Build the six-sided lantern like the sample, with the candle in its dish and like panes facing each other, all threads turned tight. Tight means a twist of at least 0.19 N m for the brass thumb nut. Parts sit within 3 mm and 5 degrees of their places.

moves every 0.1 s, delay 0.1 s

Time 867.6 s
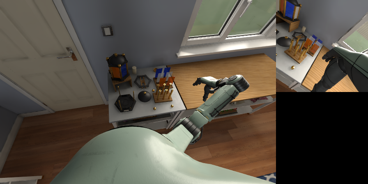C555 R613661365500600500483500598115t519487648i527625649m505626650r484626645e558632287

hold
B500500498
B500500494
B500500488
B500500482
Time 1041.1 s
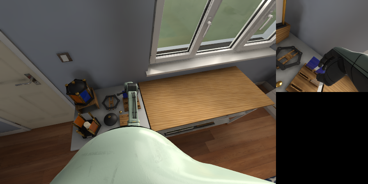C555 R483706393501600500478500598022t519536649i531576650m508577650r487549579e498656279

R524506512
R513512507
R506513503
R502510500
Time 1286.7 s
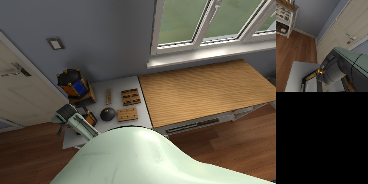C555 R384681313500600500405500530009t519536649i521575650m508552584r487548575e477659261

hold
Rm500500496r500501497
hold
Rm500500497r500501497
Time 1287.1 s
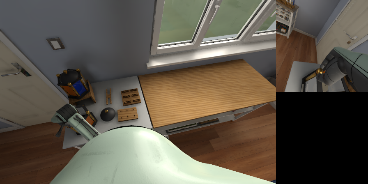C555 R384681313500600500405500530009t519536649i521575650m508552580r487549571e477659260

hold
Rm500501498r500501498
hold
hold
hold
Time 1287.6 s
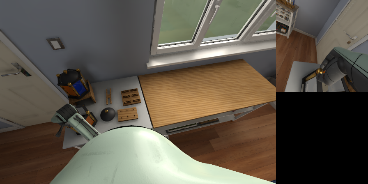C555 R384681313500600500405500530009t519536649i521575650m508553576r487551568e477659260

hold
Rt501504499i501496499m500500501r500500501
Rt500496500i500504500m500500503r500499502
Rt498496500i501505500m500500504r500499503
Rt493498500i507503500r500499503
Rt487503500i513498500m500500503r500500503
Rt485508500i515493500
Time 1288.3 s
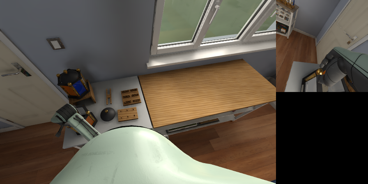C555 R384681313500600500405500530015t515532649i525579650m508553580r487550571e477659261

Rt488509500i510491500m500500502r500500502
Rt496509500i503491500
Rt504509499i496491498m500500502
Rt508510499i494490497r500500501
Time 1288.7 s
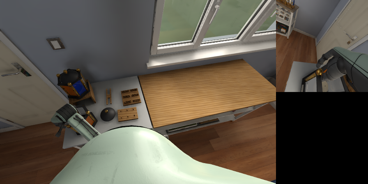C555 R384681313500600500405500530000t502541649i538569650m508553582r487550573e477659261

Rt509505500i496494498
Ri496495499r500500501
Rt509503499i495496498
Rt510503499i494496498
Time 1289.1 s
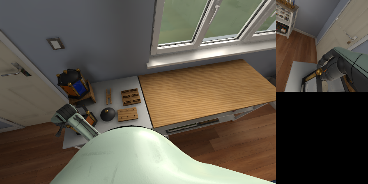C555 R384681313500600500405500530000t505542649i534568650m508553583r487550574e477659260

Rt511504498i494496497m500500501r500500501
Rt512505498i494496497
Rt512506498i494495497
Rt511507498i494494498
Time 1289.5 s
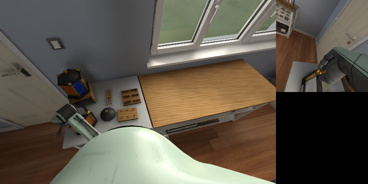C555 R384682313500600500405500530007t512537649i526573650m508553584r487550575e477659260

Rt510508498
Rt504499500i497502500
Rt502497500i499505500
Rt501496500i500506500
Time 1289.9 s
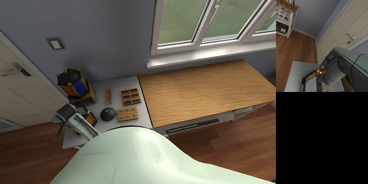C555 R384682313500600500405500530011t517534649i521575650m508553584r487550575e477659260

Rt497498500i504503500
Rt490501500i510499500
Rt485506500i515494500
Rt486509500i514492500
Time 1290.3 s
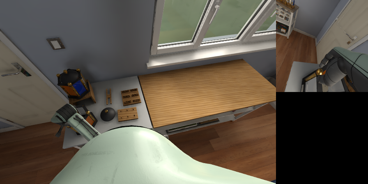C555 R384681313500600500405500530013t509533649i531577650m508553584r487550575e477659260

Rt493509500i506492500
Rt502510500i499491499
Rt507510499i494490498
Rt509506500
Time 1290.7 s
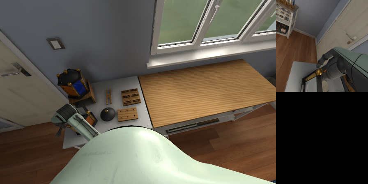C555 R384681313500600500405500530000t503543649i537567650m508553584r487550575e477659261

hold
Rt509504499i496496498
Rt510504499i495496498
Rt511504499i494497498
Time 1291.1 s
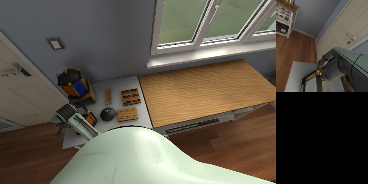C555 R384681313500600500405500530000t505542649i534568650m508553584r487550575e477659261

Rt511504499i493496498
Rt512505498i493496497
Rt511507498i493495498
Rt510508498
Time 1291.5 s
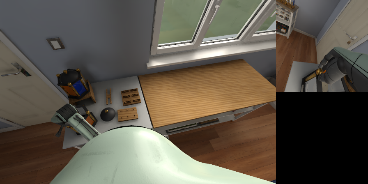C555 R384682313500600500405500530008t514536649i525573650m508553584r487550575e477659260

Rt505500500i496502500
Rt503498500i498504500
Rt502496500i500505500
Rt499497499i502504500
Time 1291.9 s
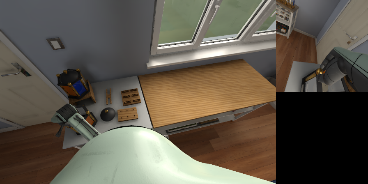C555 R384681313500600500405500530013t518533650i521577650m508553584r487550575e477659261

Rt492500499i508501500
Rt486505500i513496500
Rt485508500i515492500
Rt490509500i509491500
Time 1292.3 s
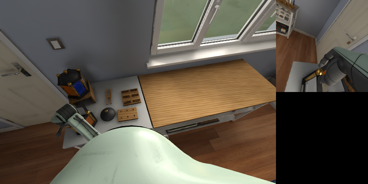C555 R384681313500600500405500530012t508534649i532577650m508553584r487550575e477659261

Rt499509500i502492499
Rt506510499i496491498
Rt508510499i494491497
Rt508505500i495495499
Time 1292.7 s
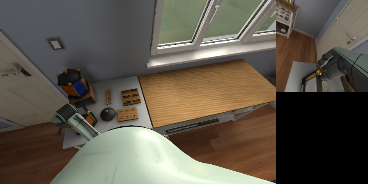C555 R384681313500600500405500530000t504543649i536567650m508553584r487550575e477659261

Rt508504500
Rt509503499i496496498
Rt510504499i495496498
Rt511504498i493496497
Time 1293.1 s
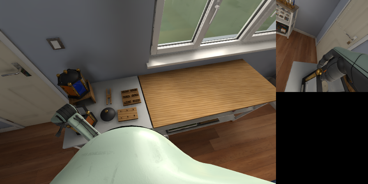C555 R384681313500600500405500530002t506540649i532569650m508553584r487550575e477659260

Rt512505498i493496497
Rt512506498i494495497
Rt511508498i495494498
Rt510509498
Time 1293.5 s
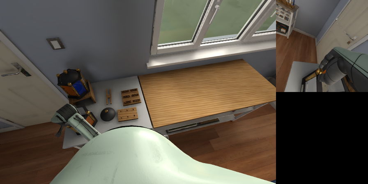C555 R384682313500600500405500530008t513536649i525573650m508553584r487550575e477659260

Rt505499500i498503500
Rt502496500i499505500
Ri500505500
Rt495498500i505503500
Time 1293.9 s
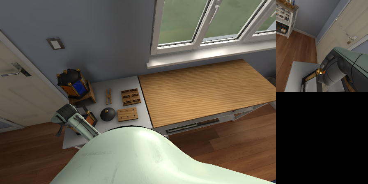C555 R384681313500600500405500530014t518532649i521578650m508553584r487550575e477659261

Rt488502500i511498500
Rt485507500i515493500
Rt487509500i512492500
Rt495509500i505492500
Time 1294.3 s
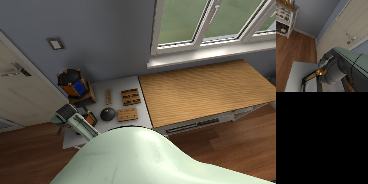C555 R384681313500600500405500530010t505535649i535575650m508553584r487550575e477659260

Rt503510499i498491498
Rt508510499i494490498
Rt509506500
Rt508504500i496495499
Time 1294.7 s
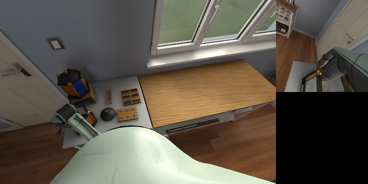C555 R384681313500600500405500530000t504543649i535567650m508553584r487550575e477659260

Rt509504500i496496498
Rt510504499i495496498
Rt511504498i494496497
Rt511505498i493496497
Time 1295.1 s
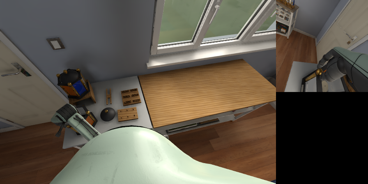C555 R384681313500600500405500530002t507540649i532570650m508553584r487550575e477659261

Rt512506498i493495497
Rt512507498i494494498
Ri496494498
Rt506500500i497502500
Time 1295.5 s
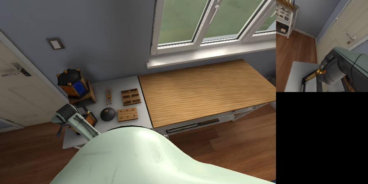C555 R384682313500600500405500530008t515536649i523573650m508553584r487550575e477659260

Rt503497500i498504500
Rt502496500i499506500
Rt498497500i503504500
Rt491501500i509500500
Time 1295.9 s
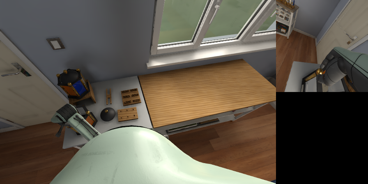C555 R384681313500600500405500530014t518532649i521578650m508553584r487550575e477659261

Rt485505500i514495500
Rt485509500i514492500
Rt492509500i508492500
Rt501510499i501491499
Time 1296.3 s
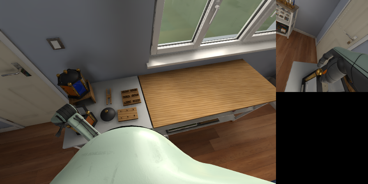C555 R384681313500600500405500530007t502537650i537573650m508553584r487550575e477659260

Rt507510499i495490498
Rt508509499i494491498
Rt508504500i495495499
Rt509504500i496496498
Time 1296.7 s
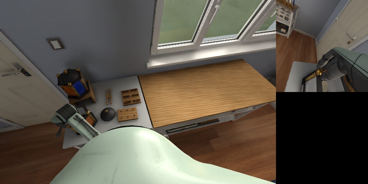C555 R384681313500600500405500530000t504544649i535567650m508553584r487550575e477659260

Rt510503500i496496498
Rt511504499i495496497
Rt512504499i494496498
Rt513505498i493496497
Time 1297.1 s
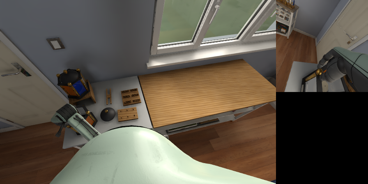C555 R384681313500600500405500530002t507540649i531570650m508553584r487550575e477659260

Rt513505498i493495498
Rt513506498i494494498
hold
Rt507497501i498503500
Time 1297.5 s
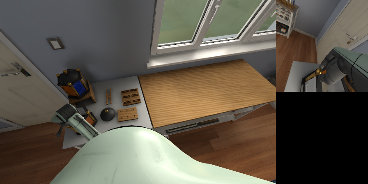C555 R384682313500600500405500530007t512537648i522573650m508553584r487550575e477659260

Rt506494501i500506500
Rt504495500i502506500
Rt495498500i507503500
Rt487503500i512497500
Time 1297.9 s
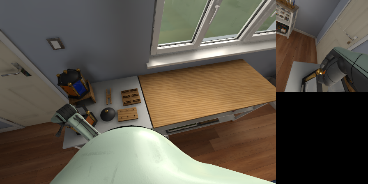C555 R384681313500600500405500530015t517532649i524579650m508553584r487550575e477659261

Rt484508500i514492500
Rt489510500i510491500
Rt497509499i503492499
Rt505510499i497491498
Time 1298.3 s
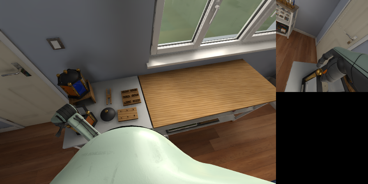C555 R384681313500600500405500530004t501539649i538571650m508553584r487550575e477659260

Rt508509499i494491498
Rt508505500i495494499
Rt508504500i496495499
Rt509504500i496496498
Rt510503499i495496497
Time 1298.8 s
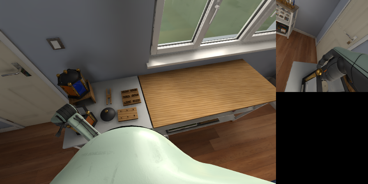C555 R384681313500600500405500530000t504543649i534568650m508553584r487550575e477659261

Rt512503499i494497497
Rt513503499i493496498
Rt514503499i493495498
Rt514504499i494495498
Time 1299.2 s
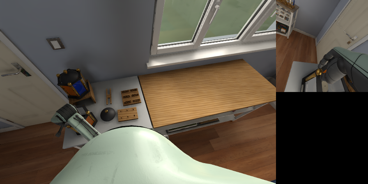C555 R384682313500600500405500530002t507541648i529571650m508553584r487550575e477659260

Rt514505499i496494498
Rt510505499
Rt508499500i499500499
Rt507494501i500505500
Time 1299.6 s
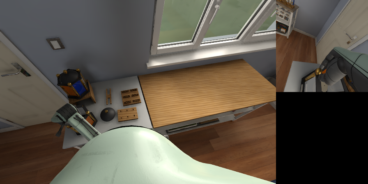C555 R384681313500600500405500530006t512538648i521573650m508553584r487550575e477659260

Rt506494501i500506500
hold
hold
hold
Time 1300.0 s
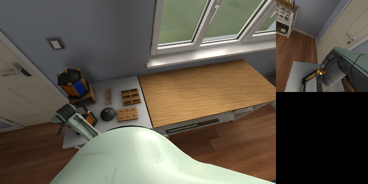C555 R384681313500600500405500530015t519532649i521579650m508553584r487550575e477659261

hold
Rm500500501
Ri499501500m500500503r500499504
hold
Ri499502500m500500503r500499504
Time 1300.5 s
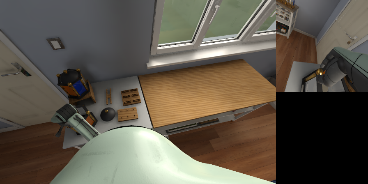C555 R384681313500600500405500530016t519531649i521580650m508553585r487549576e477659261

Rt500496500i499505500m500500502
Rm500500502
hold
hold
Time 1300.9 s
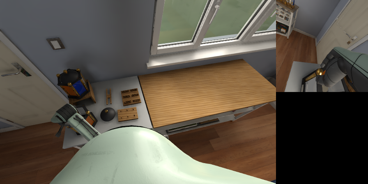C555 R384681313500600500405500530022t519528649i520585650m508553589r487548580e477659261

hold
Rt501500500
R500497500
R500493500
R500487500
R500484500500500499500
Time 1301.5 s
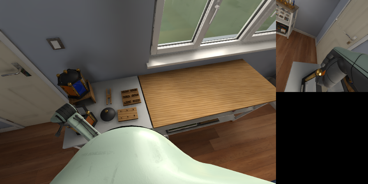C555 R384680313500600500405500530023t519527649i520585650m508553589r487548580e477659261

R500486500
R500491500
R500496500500500500500
hold
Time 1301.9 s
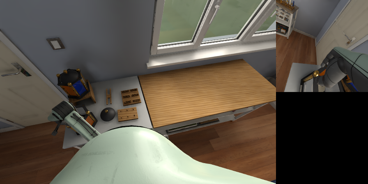C555 R384674313501600500405501530023t520527649i520585650m508553589r487548580e474658262

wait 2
Rt500496500i500506501m499499505
Rt500484502i500519503m498506527
Rt500470501i507531501m497533551
Rt500467499i507531498m500560552
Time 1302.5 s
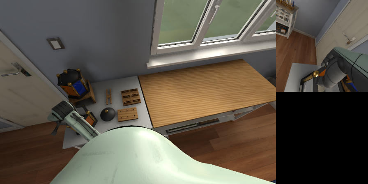C555 R384674313501600500405500530039t519518650i520599653m506553606r487548580e474658263

Rt500475496i507518497m502560532
Rt500487497i506510497m502540510
Ri504504499m501521501
hold
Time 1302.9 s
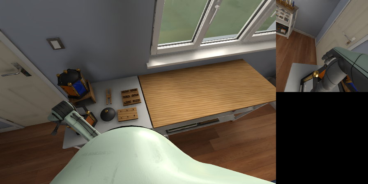C555 R384674313501600500405500530111t520489648i529622650m508616650r487548580e474658263

hold
R500500500500498500500t500506501i500496501m500500499
R500501499500496500500t500509501i500493501m500495500
R500502499500496500500t500511501i500491501m500492500
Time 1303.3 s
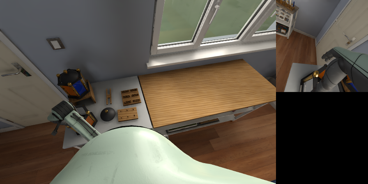C555 R384674313501600500404500529115t519488648i531624649m508625650r487548580e474658263

R500502500500496500500t500511500i500490500m500490500
Rt500511500i500490500m500489500
Rt500511500i500490500m500489500
Rt500511500i500490500m500489500
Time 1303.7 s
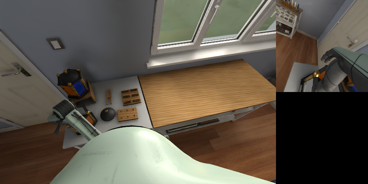C555 R384675312501600501403500524091t520503649i531611650m508614650r487548580e474658263

Rt500511500i500490500m500489500
Rt500511500i500490500m500489500
Rt500510500i500490500m500489500
Rt500509500i500490500m500489500
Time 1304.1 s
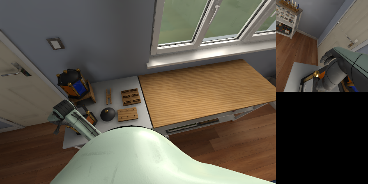C555 R384675313501600501403500524064t520516649i531599650m508600650r487548580e474658263

Rt500508500i500489500m500489500
Rt500507500i500494500m500495500
Rt500502500i500495500m500495500
Rt500502500m500496500
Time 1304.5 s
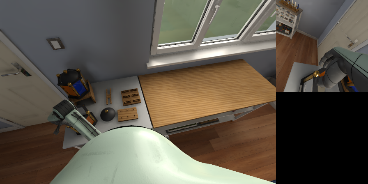C555 R384675313501600501403500524042t520526649i531586650m508588650r487548580e474658263

Rt500504499i500495499m500496499r500500499
Rt499500500i500499500m500499500r500500499
Rt500501500m501500500r500500499
Rt500499500i500501500r500500501
Rr500500501
hold
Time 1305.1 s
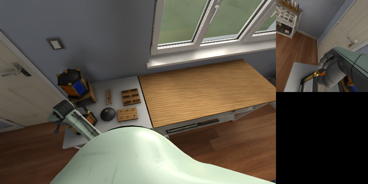C555 R384675313501600501403500524036t519529648i531583650m509584650r487548580e474658263

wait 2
R500501500
R500504500
R500507500
R501511500
R501514500
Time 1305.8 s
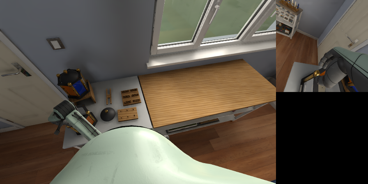C555 R384676313501600501403500524036t519529648i531583650m509584650r487548580e475658263

R500512500
R500508500
R500504500
hold
